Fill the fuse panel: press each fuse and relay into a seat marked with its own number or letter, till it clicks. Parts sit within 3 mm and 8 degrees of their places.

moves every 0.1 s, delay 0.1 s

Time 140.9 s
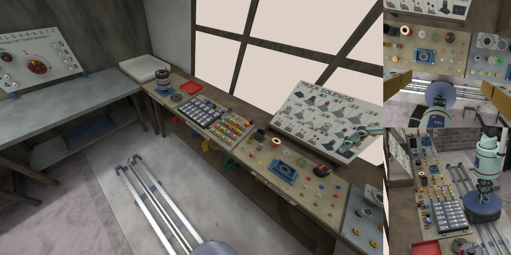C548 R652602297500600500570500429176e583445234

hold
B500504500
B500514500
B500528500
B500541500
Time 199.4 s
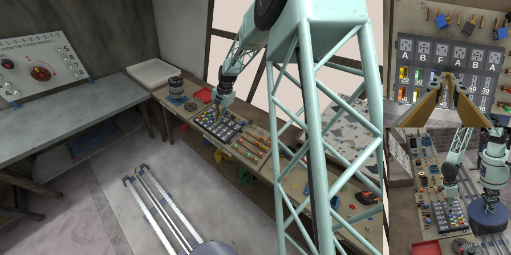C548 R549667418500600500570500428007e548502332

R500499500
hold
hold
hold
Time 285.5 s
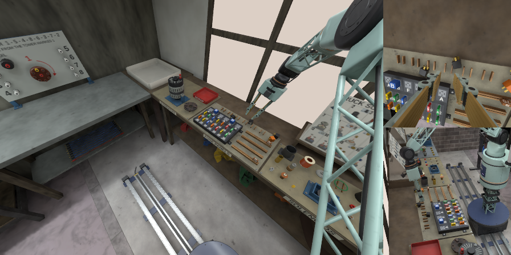C548 R607657423476597500571517431037e595511329

R513517502503477483500
R508518501502482486500
R504515500502490491500
R500512500501496495500
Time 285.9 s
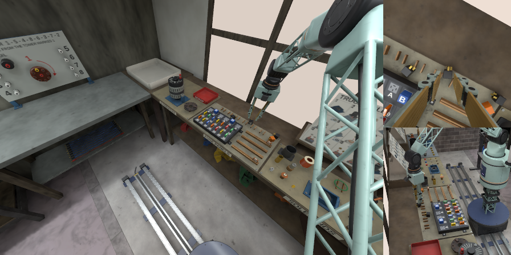C548 R613663424497600500590502457037e588511331

hold
R498502500
hold
hold
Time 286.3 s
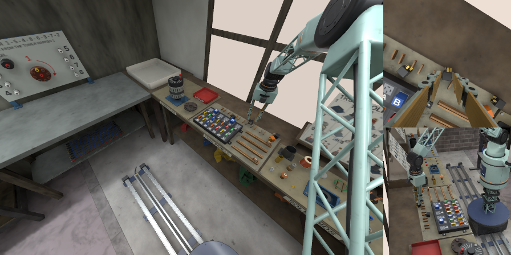C548 R613665424500600500591500459037e586511332

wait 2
R500505499
R500509499
R500512500
R500511500
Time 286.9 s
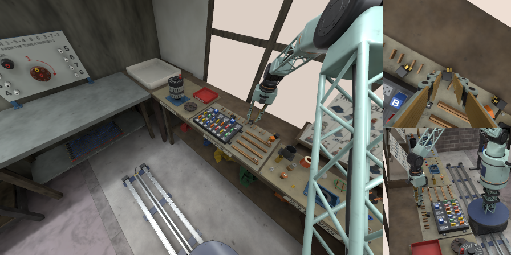C548 R612668423500600500591500459037e586513333

R500509500
R500506500500500500463
hold
hold
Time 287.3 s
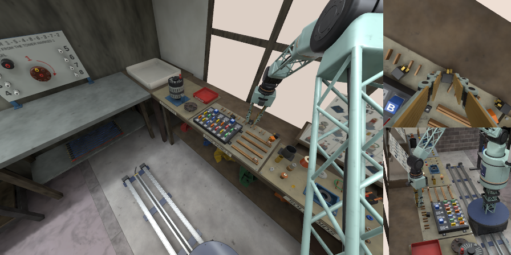C548 R612672423500600500591500458037e586514334

hold
R500500500
hold
R500499500
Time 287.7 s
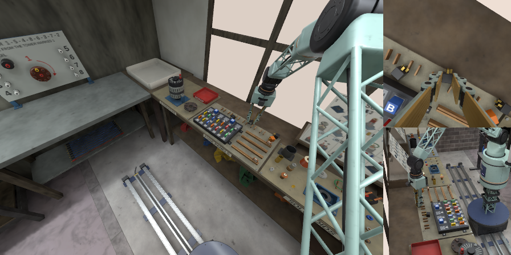C548 R612671423500600500591500459027e586514334

R500494500
R500488500
R500480500
R498476501500501500500
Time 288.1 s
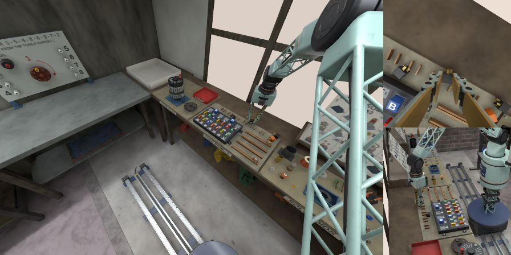C548 R612669423500600500591500459026e586513333

R488475502499506500500
R477478504499512500500
R463485507499519500500
R452493509500524500500
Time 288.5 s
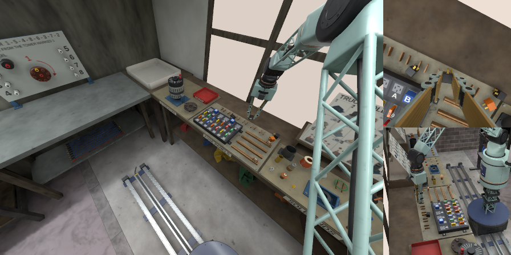C548 R606658425500600500585500447026e580506331

R444499510500528500500
R441499510500530500500
R442500510500530501500
R445502510500528502500
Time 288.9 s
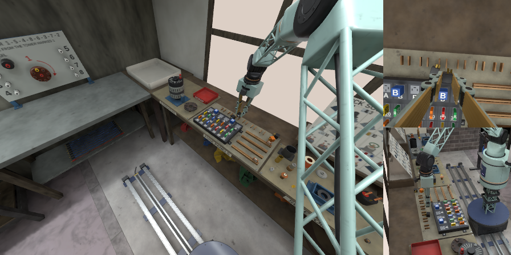C548 R585657428501600500560499420026e569506332

R455506508500523502500
R466510506501518501500
R480511504501511501500
R491509502
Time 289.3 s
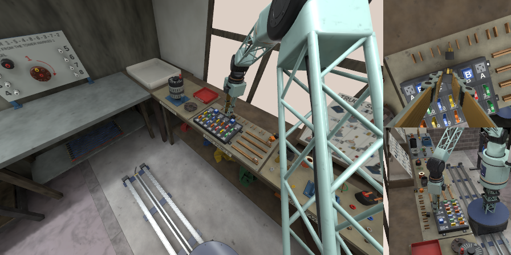C548 R564660432501600500526499404026e556508336

R499508501
R501506500
R501505500
R500503500500501500500
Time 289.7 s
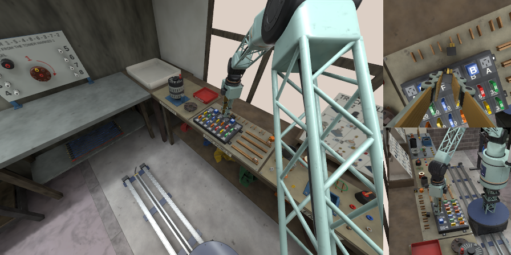C548 R563663432500600500525500403026e556510337

R500502500
hold
hold
R500500500500500500515
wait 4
